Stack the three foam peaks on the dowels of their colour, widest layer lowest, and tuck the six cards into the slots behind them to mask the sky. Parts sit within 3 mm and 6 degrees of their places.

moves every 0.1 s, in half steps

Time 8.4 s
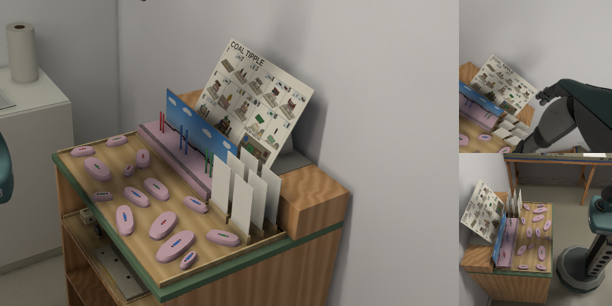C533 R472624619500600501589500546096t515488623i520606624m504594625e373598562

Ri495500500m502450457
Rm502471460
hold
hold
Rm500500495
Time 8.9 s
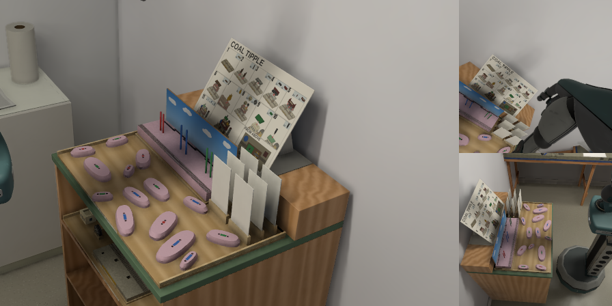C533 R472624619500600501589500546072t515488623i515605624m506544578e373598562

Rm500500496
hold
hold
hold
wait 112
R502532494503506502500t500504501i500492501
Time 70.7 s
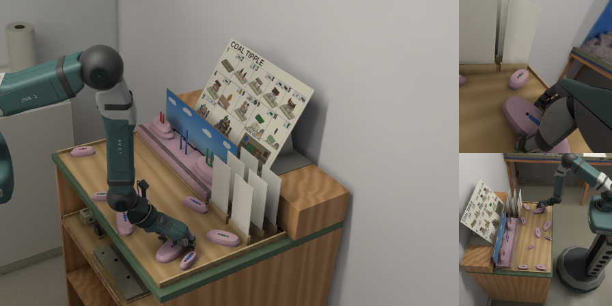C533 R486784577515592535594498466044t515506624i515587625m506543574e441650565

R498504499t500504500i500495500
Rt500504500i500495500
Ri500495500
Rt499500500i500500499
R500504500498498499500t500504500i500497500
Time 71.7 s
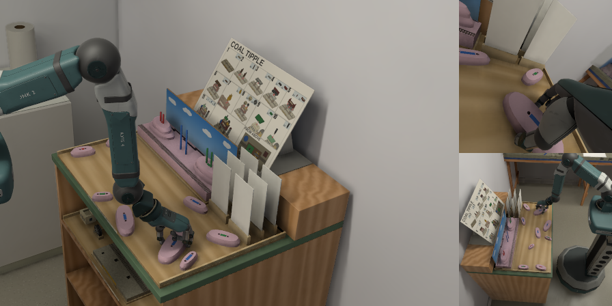C533 R484784578503599513600498498037t518511625i515581625m507543570e439646566

R490502510464450497500t495510499m500500497
R488502509465454496500m500500497
R489502507471460495500
R492502504482476496500m500500497
R496502502494490498500
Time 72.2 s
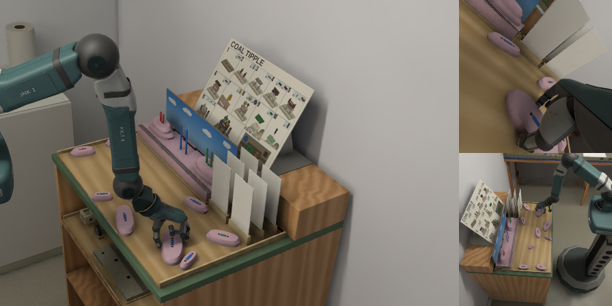C533 R482784579505599491595498530036t515511624i515581625m507543565e438645569

hold
Rt499509500m500501498
R500498500t500512499i502486498
R499476502t500517498i502481497
R500450510500498500500t501519498i502481497m500501499
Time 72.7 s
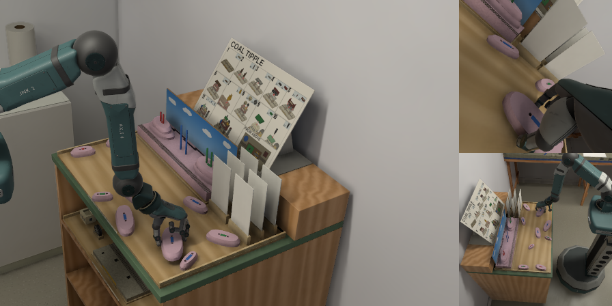C533 R482780580506599491595498531037t514510624i516580625m507544563e437643569

R498444544500492500500t501520498i502480497
R496452583502484501500
R494460608502480501500
R496462619502478501500
R493462622502478501500
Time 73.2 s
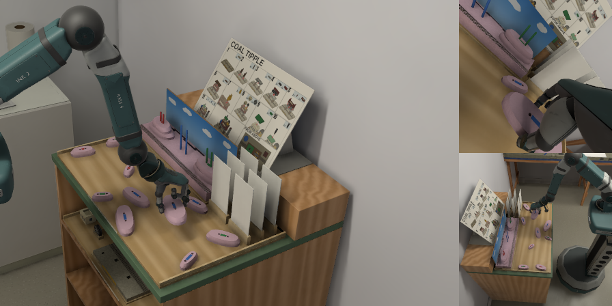C533 R481769601506600493590498544037t514510624i516579625m507545562e428633579

R492460623504478501500
R492462623504480501500t503520498i501481497
R494462625503480502500
R494462625503482502500
R492462623503482502500
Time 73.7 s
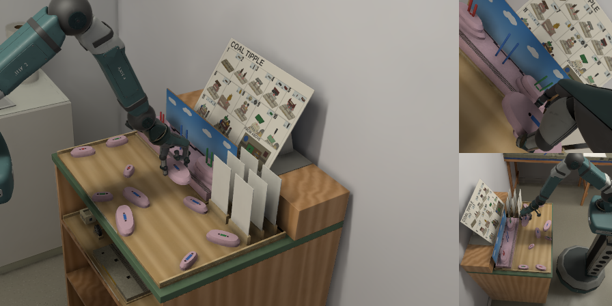C533 R480758636506600496579498562037t515510624i516579625m507545562e419630592

R492462621503484502500
R492462621503484502500
R492464623504486501500
R492466623504488501500
R493474622505490504500
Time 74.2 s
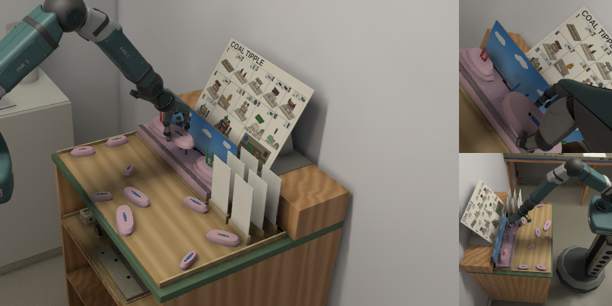C533 R478748669504600499570498571037t515510624i516579625m507545562e414633602

R498484616505494504500
R512502588t503521498i501481497
R522516556502500501500
R519514525
hold
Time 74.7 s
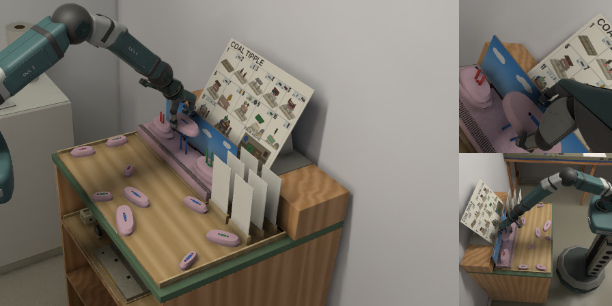C533 R482749686501600501569499573037t516510625i515579625m507545562e415644611

hold
R498500499501500498500
hold
hold
hold
R500502500502502501500
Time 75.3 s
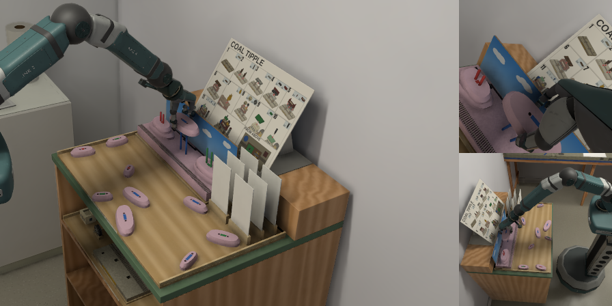C533 R482749686502600501569498573037t516510625i515579625m507545562e415644611

R502506501502504504500
R502510501t501519497i501482497
R500510500
R501512498502504501500
R501514498503506502500
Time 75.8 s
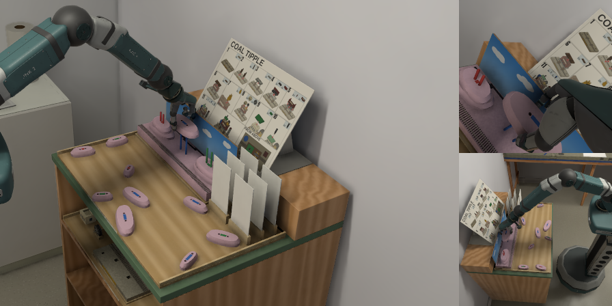C533 R482751686500600502570498571037t516510624i515579625m507545562e416646611

hold
R501508498502502501500
hold
hold
R501524498
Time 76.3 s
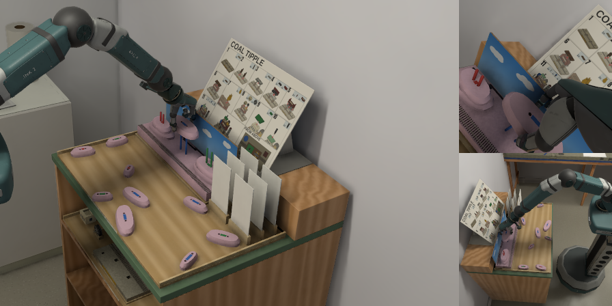C533 R482752686499600504572498569037t515510624i515579625m507545562e416646611

R501542498502502501500
R501554498503504502500
R501554498503504502500
R501556498500504503500
R501556498502504501500
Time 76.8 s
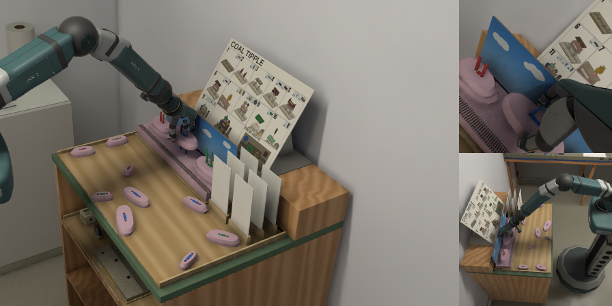C533 R482764686498600505574498567037t514510624i515579625m507545562e418654614

R501552498502504501500t504519499
R501546498502504501500
R500538497
R500530497
Rt505519498
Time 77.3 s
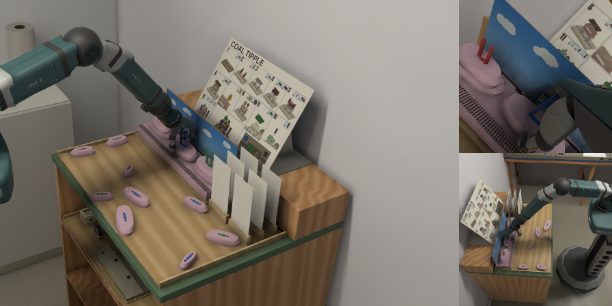C533 R482773686497600506575498566037t514510624i515579625m507545562e420661615

R501510498
hold
hold
R500502497t505515499i501487499
R500492497t501505500i500496500
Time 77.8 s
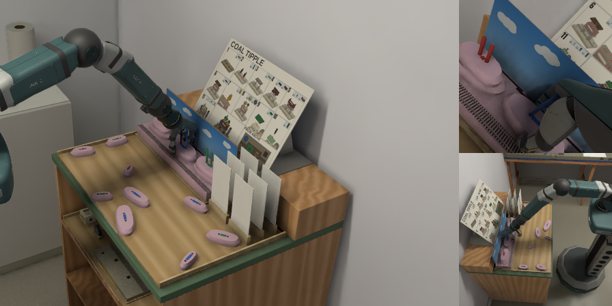C533 R482774686497600506575498566037t514510624i515579625m507545562e420661615

R500466497t500499500i500501500
R500436497t500496500i500502500
R498410496t499494500i500506500
R496398492t500495500i500508500m500499505
R489410476m500498507
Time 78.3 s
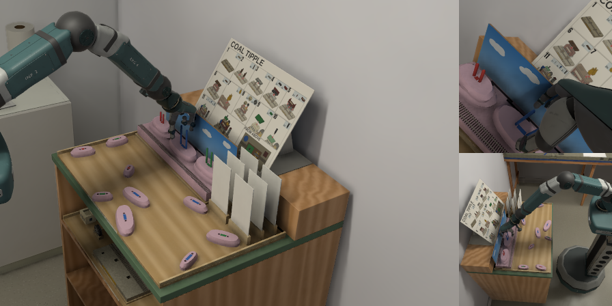C533 R481759686497600507575497566043t514507624i515583625m507545563e416647612

R479436456t501499500i500504500m500498508
R468478424498502499500t501500500m500500506
R457514400498504499500m500500505
R451536388497506500500
R452540386497508500500
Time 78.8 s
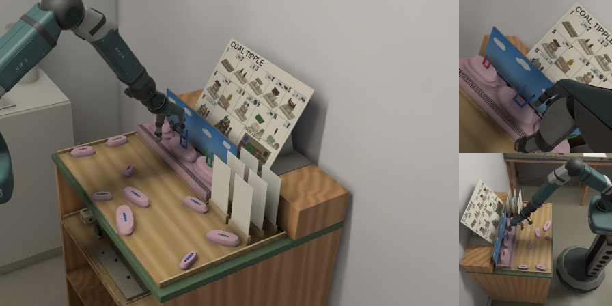C533 R472752664499600506577497563045t515505624i515588625m507543573e412631602

R452542386497508500500
R452544386497508500500
R452544386498510499500
R453544385498512499500
R453542385497512500500
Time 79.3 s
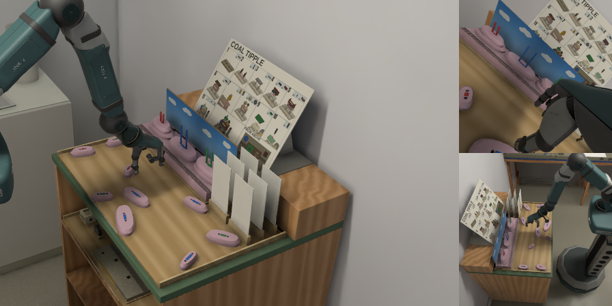C533 R458763633500600505583497556045t515505624i515588625m507543574e415628595

R454542387497514500500
R455544389497516500500
R457544393497516500500
R469544420498512499500
R481540452500508500500
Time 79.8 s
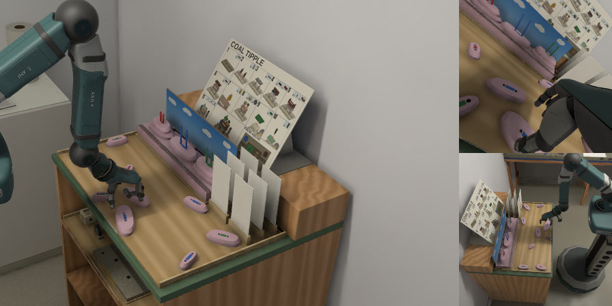C533 R446774606501600504589497545045t515505624i515588625m507543574e424635590

R492526478
hold
R502500497500500500500
hold
hold
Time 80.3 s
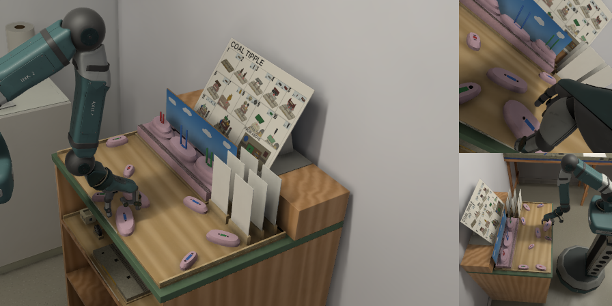C533 R445778604501600504590497543045t515505624i515588625m507543574e427638589

hold
R500518500t500505500i500495500
R503534500
R503532500
R500520500t500504500i500495500
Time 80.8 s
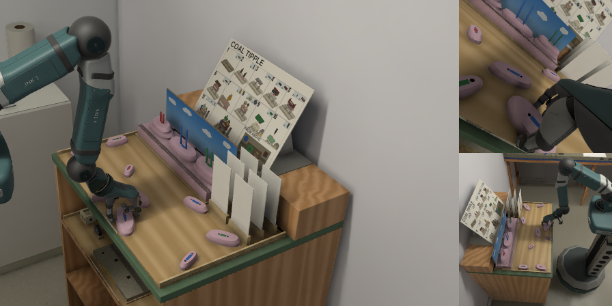C533 R446783604501600503590497543039t515510624i515584625m507543574e430643591

R500510500500500500500t500504500i500495500
Ri500495500
Rt500504500i500495500
Ri500495500
R500502500i500495500
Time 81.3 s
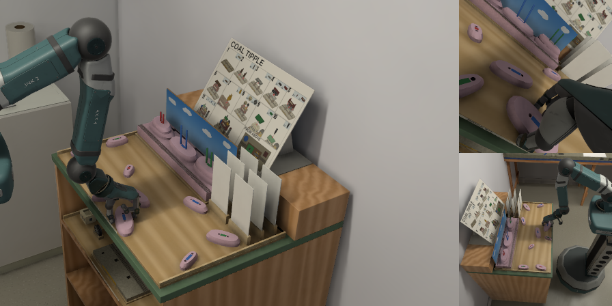C533 R446784604501600503590498543034t515511624i515576626m507543574e430644591

Rt499500500i500494500
Rt500504500i500497500
Rt501508500i501494499m500500498
Rt501513499i501491498m500500497
Rm500500497
R500498500t501516498i501488498m500500497
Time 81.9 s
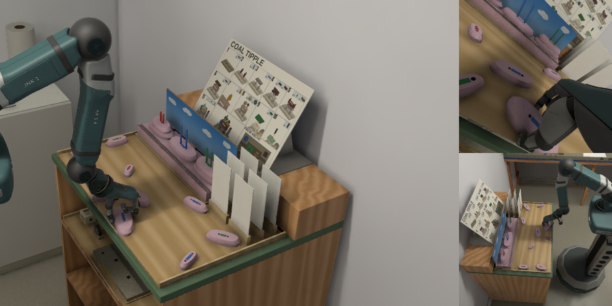C533 R445784604501600503590498543032t515512624i515573625m507543571e430644591

R502476501t501521497i502484496m500500497
R504452508500498500500t501521497i502482496m500500497
R516444538500492500500t501521497i502481496m500500497
R528450571500486500500m500500497
R537458595500484500500m500500497
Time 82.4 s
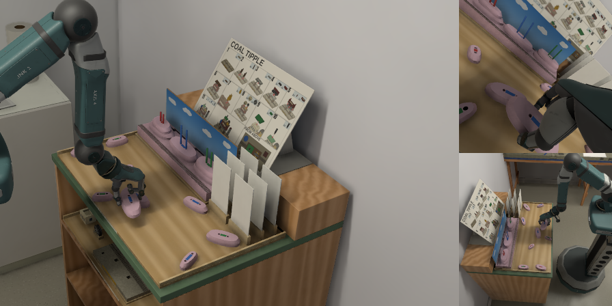C533 R450772614501600503587498549030t515513624i515574625m507543566e423634591

R541460606502484501500
R542458609502486501500m500501498
R542458609502486501500
R542460609502488501500
R542460609503488500500m500501499
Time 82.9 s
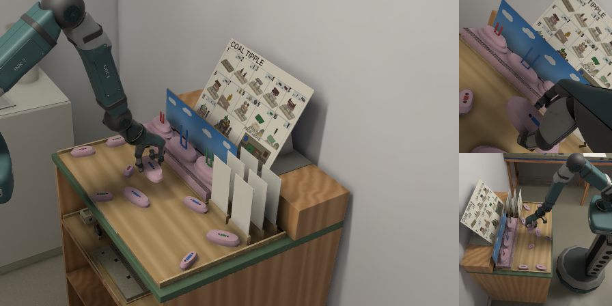C533 R461763640499600504581498559031t515513624i515574625m507544564e414629597

R542460609501490498500
R540460608500490500500
R540460608502492501500
R540462608503492500500
R543464607501492498500
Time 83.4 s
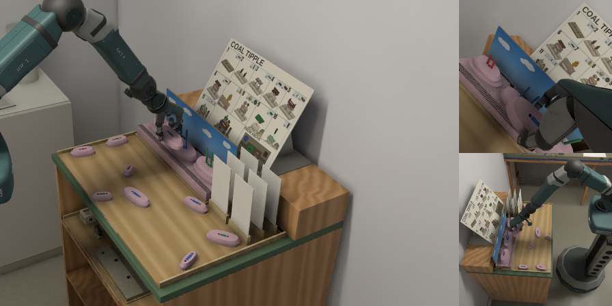C533 R473751672499600504575498567031t515513624i515574625m507545563e412634605

R543470600501494498500
R540488575
R535506546
R523510523
hold
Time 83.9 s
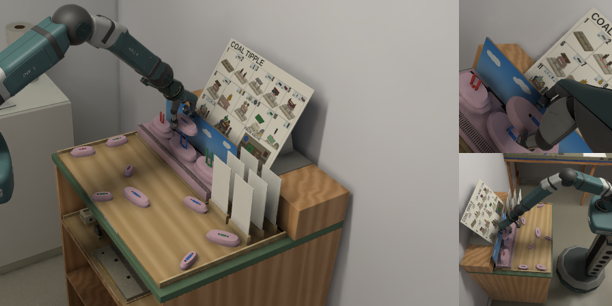C533 R482750686498600504573498568031t515513624i515574625m507545563e415645611

R500500500500500500500
hold
hold
hold
hold
R500500497502502501500
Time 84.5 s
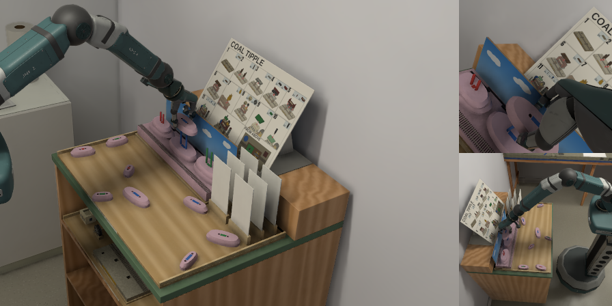C533 R482750686498600504573498568031t515513624i515574625m507545563e415645611

hold
R501502498502502501500
R500504500
R500508500t501519497i502482496
R500510500
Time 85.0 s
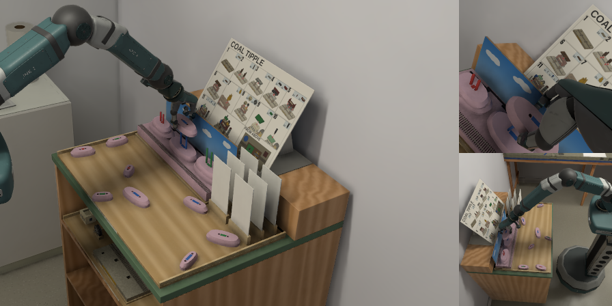C533 R482751686498600505574498567031t515513624i515574625m507545563e416645611

R500512500498498499500
R500512500
R500512500
hold
hold
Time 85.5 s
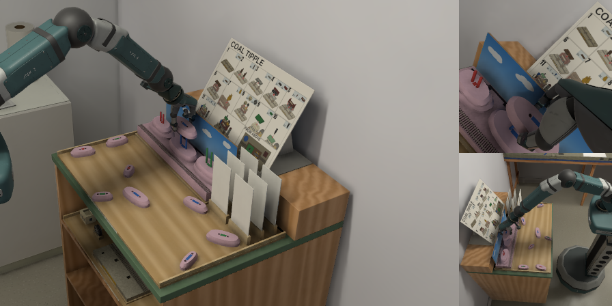C533 R482753686498600505574498568031t515513624i515574625m507545563e416647612

hold
R500522500
R500544500
R500556500
R500556500502502501500
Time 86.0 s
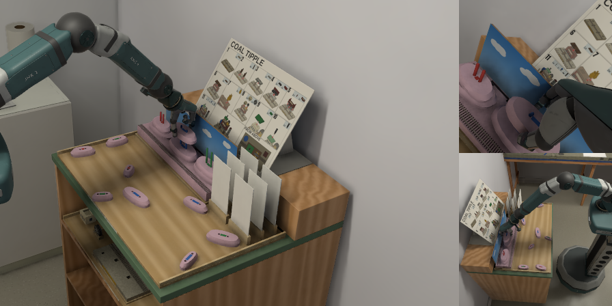C533 R482760686498600505574498568031t515513624i515574625m507545563e417651613

R500554500
R500550500
R500540500
R500528500
hold
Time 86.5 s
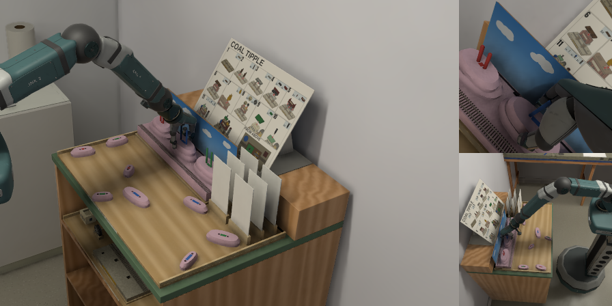C533 R482770686498600505574498567031t515513624i515574625m507545563e419658615

R500510500
R500510500500500500500
hold
Rt501515499i502487498
R498504499t500505500i501495500
R498492499t500499500i500501500
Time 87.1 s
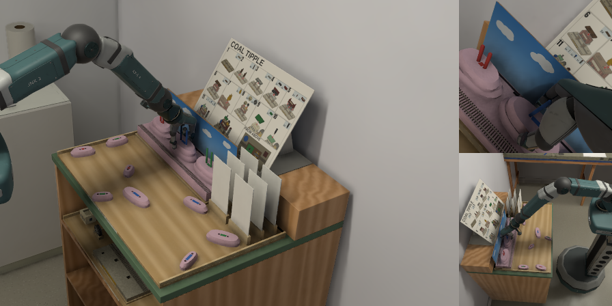C533 R482769686498600506574498567032t515513624i515574625m507545563e419658615

R498468499t500497500i500503500
R498438499t500495500i500504500
R497410498t500494500i500510500m500499505
R492404491t500498500i500508500m500498507
R469430465495492496500m500498508
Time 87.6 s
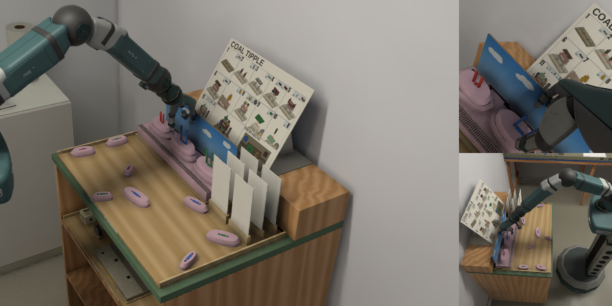C533 R480750685499600505574497567041t515507624i515584626m507543568e416645611

R444470436492486494500t500502500m500500506
R433508414492486491500m500501504
R434536402492488491500
R441552400491490493500
R444558400492492494500m500500501
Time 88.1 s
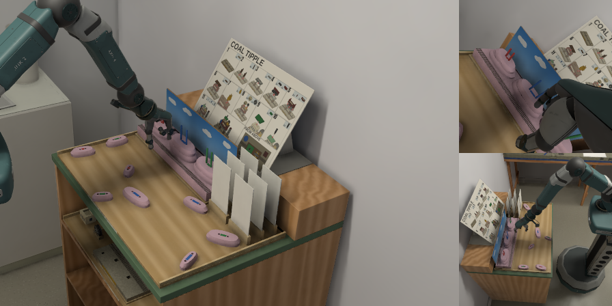C533 R464756660507600498565497576040t515509624i515584625m507544573e410631604

R445560401492494494500
R448562401492494494500
R451564400493496492500
R453562407495498493500
R466556433495498496500
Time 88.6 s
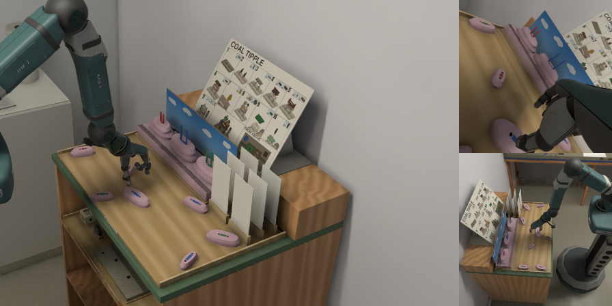C533 R450773635513599494562497578040t515509624i515584625m507544574e415634602

R481548460
R492530481498500499500
hold
hold
hold
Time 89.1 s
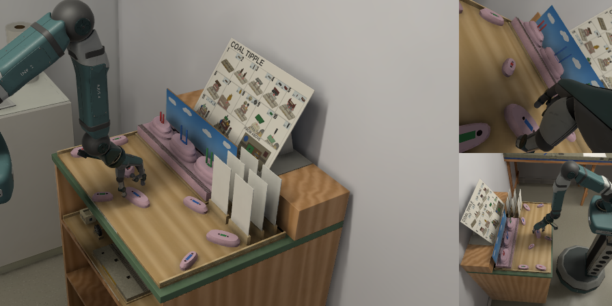C533 R448778631514599493562497578040t515509624i515584625m507544574e418639603

R503518500t500504500i500495500
R503534500
R501532498t500504500
R500520500t500504500i500495500
Ri500495500
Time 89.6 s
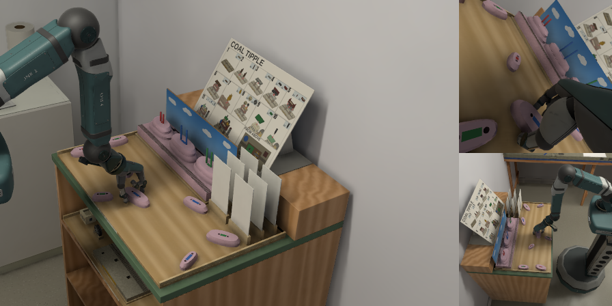C533 R449784631514599492562497578033t515513624i515578626m507544574e420644605

Rt500504500i500495500
R500504500t500504500i500494500
Ri500494500
R500502500500500500500t500505500i500494500
R502502501502502501500i500494500
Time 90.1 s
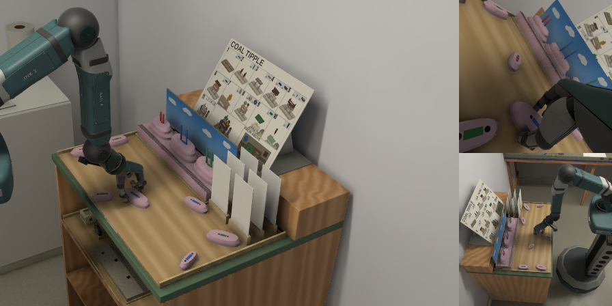C533 R449784631514599492562498578028t515515625i515571626m507544574e420644605

R504502501508516509500t501503500i501497500
R507502501515532517500t501507499i501494498m500500498
R507502501522542520500t503512498i502491497m500500497
R507502498525546520500i501490497
R505502497526542518500t503513499i501490498m500500497
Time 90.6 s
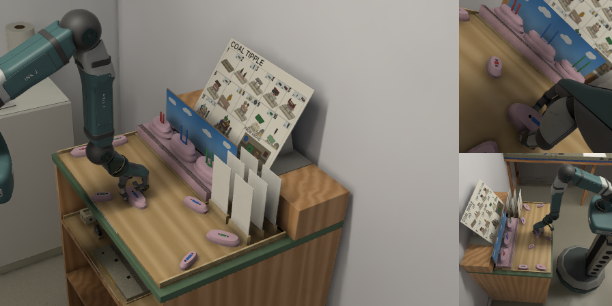C533 R450784631498600508584498554025t514516624i516570625m507544571e422644604

R505502497523536513500t502511499m500500497
R504502498515522507500t503510499i501490498m500500497
Rt504511499i501489498m500500497
Rm500500497
Rm500500497
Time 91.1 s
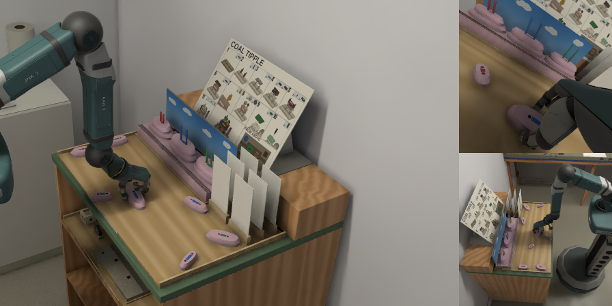C533 R450784631494598517591498542025t513516624i515570625m507544567e423645603

R500502500503502500500t505511499m500500497
R502502501510512503500
R503504500516522505500m500501498
R501504498513516506500
hold
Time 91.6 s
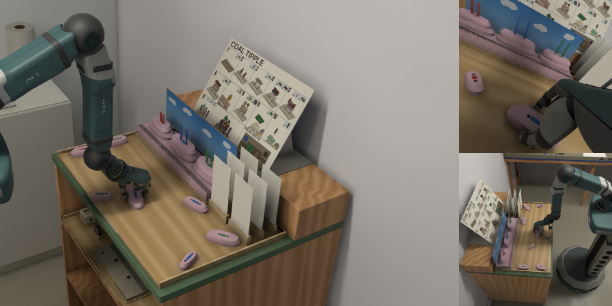C533 R450784631493596526595498532026t515516624i515570625m507545564e424646603

hold
R502476501t503513498i501487497
R501450508501498498500t504519497i502483495
R505440539497490498500t501514498i501487497m500500499
R512446573494480498500t500509499i501492499
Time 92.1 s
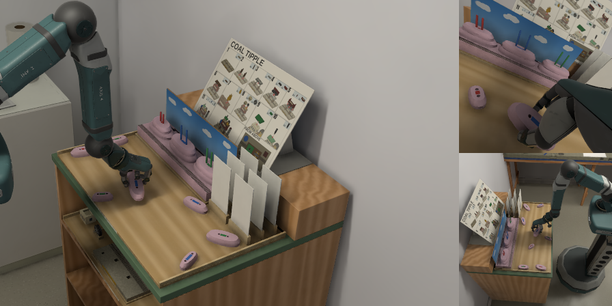C533 R451774637493597524593498537026t517516624i514569625m507545563e420639602

R526446597492478497500
R537444605492478497500
R547442605492482497500i502491498
R553442600494486498500t499509499i502490498
R559440597497488498500
